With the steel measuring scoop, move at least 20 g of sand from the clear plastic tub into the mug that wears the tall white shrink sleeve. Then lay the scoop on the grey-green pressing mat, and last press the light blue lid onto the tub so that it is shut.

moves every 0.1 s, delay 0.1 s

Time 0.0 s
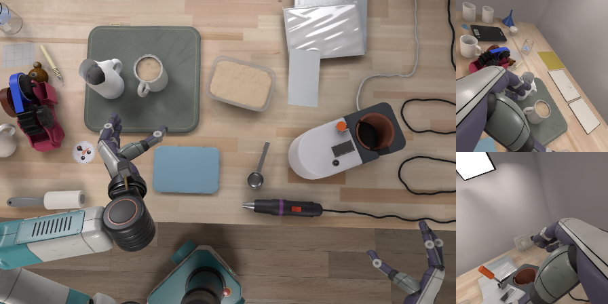C584 R583678225461545580579473555093t515490622i521603619m504605623r487605619l472601598e583731125 L451672284538552577592472473093t515510622i521397619m504395623r487394619l472398598e380647218

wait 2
Ri501500500r500493502l500498501
Ri502500500m501500500r500464501l501481507
Rm502500500r501442485l504457503
Ri502500500m502500500r503438464l509439482
Rr504460461l509450468
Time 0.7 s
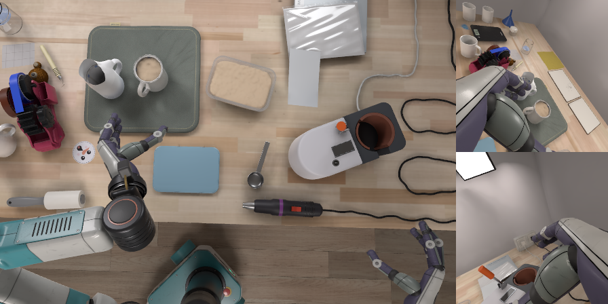C584 R583678225461545580579473555093t515490622i523603619m505605623r487560616l473572605e583731125 L451672284538552577592472473093t515510622i521397619m504395623r487394619l472398598e380647218

Rr503483471l507473470
Rr501495487l503492483
Rr500498494
R496499500501499501500t500504500i500497501m500496500r500499497l501499497 L501502499499501499500t500496500i500503501m500504500r500504500l500502501
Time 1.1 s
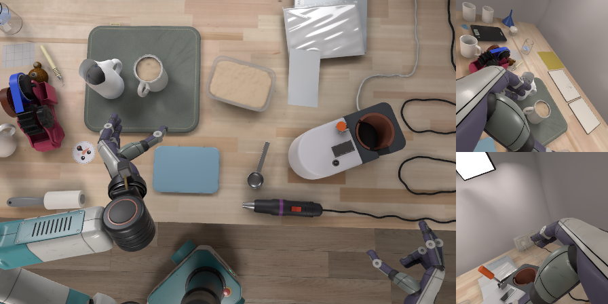C584 R583678225461545580579473555093t515490622i524603619m506605623r491532580l481533573e583731125 L451672284538552577592472473093t515510622i521397619m504395623r487394619l472398598e380647218

R491497500502497503500t500507500i500494502m500493500 L503507498496501498500t500493500i500506502m500507500r500507500l500505503
R483495501504493505500t500510500i500491503m500490500l501500499 L506514496493503496500t500490500i500509503m500510500r500510500l500507504
R474493501506489508500t500510500i500492502m500490500 L509520494489504494500t500489500i500510503m500511500r500511500l500506503
R465491500507486511500t500505500i500497501m500495500 L512526492486506491500t500489500i500511502m500511500r500511500l501507503
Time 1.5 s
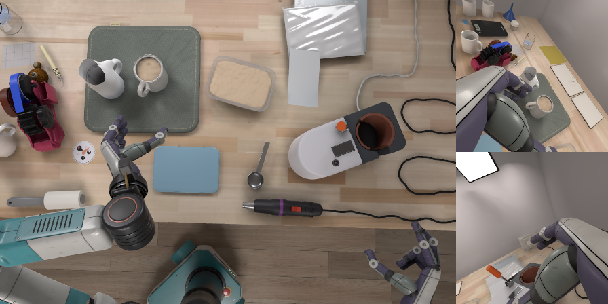C584 R579677225455541579577474558087t515497622i524598621m506599623r491531578l481532571e582732126 L453675283542554573590467472087t515503622i521402621m504401623r488401620l472403601e380650219

R460488499508484514500t500504500i500496501m500496500 L515529490483507489500t500488500i500511501m500511500r500511500l501508503
R459486497508483516500t500505500m500497500r500500499e484515516 L518529487482507488500t500490500i500511501m500511500r500511500l501509503
R460486495508483517500t500512500i499494501m500493500r500499497l501500497 L520526486482506487500t500493500i500510500m500512500r500511500l500509503
R463486493507484517500t500501500i500499500m500499500r500500499l501500500 L520522485483506486500t500494500i500511500m500512500r500511500l500509502
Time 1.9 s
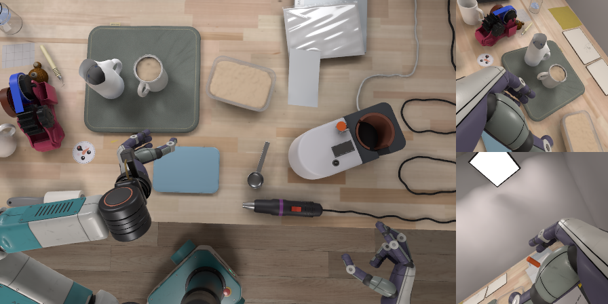C584 R559670224428518567565483574072t515505622i524592622m506591623r491531578l481532571e575739133 L462689277559562551579444476057t515489622i521417623m504417623r488417620l473414605e378662225

R467485491506484518500t500497500 L520518484483506485500t500495500i500510500m500512500r500511500l500509502
R469484488506484518500r500501501 L520514483484505485500t500494500i500510500m500505500r500505500l500509502
R471483486505484518500r500500501e490509505 L520511482484504484500t500493500i500505500m500505500r500506500l500508501
R475484488504484519500e494506502 L520507483484503484500t500492500i500504500m500503500r500504500l500504500
